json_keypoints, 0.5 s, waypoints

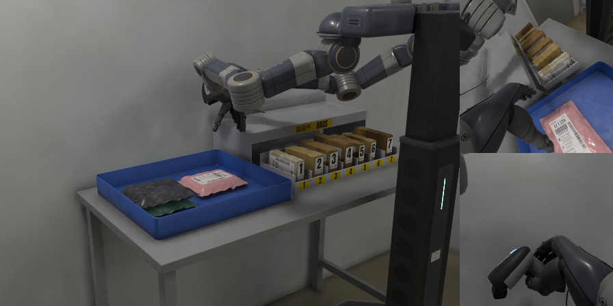R 602 287 1130, 72 34 -61, 61 11 79, 37, tips 15 17 124, 21 69 125, 4 70 125, -12 69 122, -28 67 109. L 432 352 1005, 0 16 -99, 0 99 16, 96, tips 15 12 123, 21 -106 124, 4 -106 126, -13 -107 122, -28 -104 102. Base. Camera -968 1355 1461, 77 -56 -30, -58 -81 -1
{"right": {"points": [515.6, 246.2, 1202.4, 584.5, 283.4, 1107.1, 619.3, 290.0, 1152.0], "thumb": [14.9, 17.3, 124.2], "index": [20.8, 69.4, 125.2], "middle": [3.9, 69.8, 125.2], "ring": [-12.3, 69.2, 121.9], "little": [-27.6, 67.1, 109.4]}, "left": {"points": [432.1, 332.8, 1123.6, 432.0, 409.5, 1014.5, 432.0, 295.0, 995.8], "thumb": [15.2, 12.0, 123.0], "index": [21.4, -105.7, 124.0], "middle": [4.1, -106.1, 125.7], "ring": [-12.7, -106.8, 121.9], "little": [-28.3, -104.2, 102.1]}, "base": [0.0, 0.0, 0.000]}

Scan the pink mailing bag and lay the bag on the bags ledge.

{"right": {"points": [515.7, 271.3, 1182.7, 591.7, 307.8, 1094.6, 616.9, 312.8, 1128.8], "thumb": [15.4, 46.2, 116.3], "index": [20.4, 55.2, 121.2], "middle": [4.0, 62.0, 122.7], "ring": [-12.3, 63.2, 119.9], "little": [-27.6, 67.0, 109.4]}, "left": {"points": [433.5, 350.7, 1035.9, 432.7, 428.2, 927.7, 434.0, 314.5, 907.8], "thumb": [15.2, 12.2, 123.4], "index": [21.3, -105.3, 124.8], "middle": [4.1, -106.3, 125.7], "ring": [-12.7, -107.0, 121.9], "little": [-28.5, -104.0, 102.1]}, "base": [0.0, -0.1, 0.000]}
